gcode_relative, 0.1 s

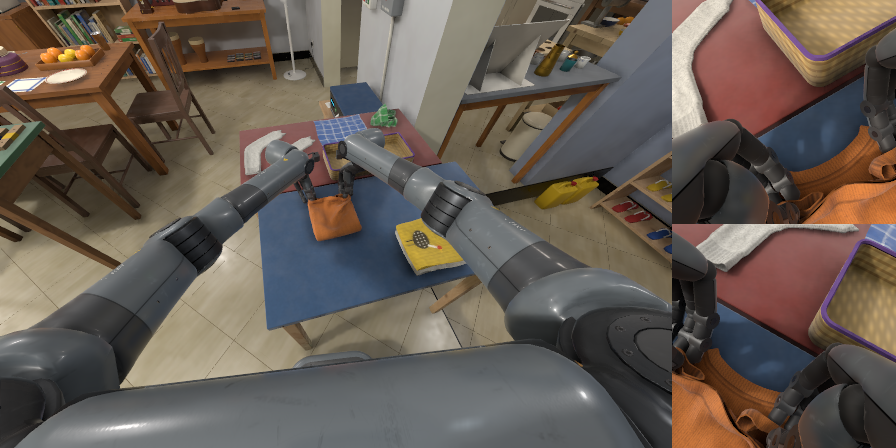R 680 -96 38, -48 16 -86, 87 19 -45, 2, tips 17 40 122, 24 57 124, 6 58 124, -13 56 121. L 672 23 36, -40 -30 -86, -90 -6 44, 0, tips 17 -41 121, 24 -57 124, 6 -57 124, -13 -56 121. Camera 122 -7 649, 57 -6 -82, -10 -99 0

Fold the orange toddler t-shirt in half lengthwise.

T1 G91 G1 X2.3 Y0.4 Z1.0 A0.0 B0.0 C0.0 S19.5
T1 M100 (thumb) -0.5 -4.1 0.1
T1 M100 (index) 0.5 2.9 -0.2
T1 M100 (middle) 0.0 2.7 0.0
T1 M100 (ring) -0.3 2.5 -0.1
T2 G91 G1 X2.5 Y0.2 Z1.3 A0.0 B0.0 C0.0 S19.4
T2 M100 (thumb) -0.1 3.1 0.4
T2 M100 (index) 0.5 -2.6 0.5
T2 M100 (middle) 0.0 -2.4 0.6
T2 M100 (ring) -0.2 -2.2 -0.1
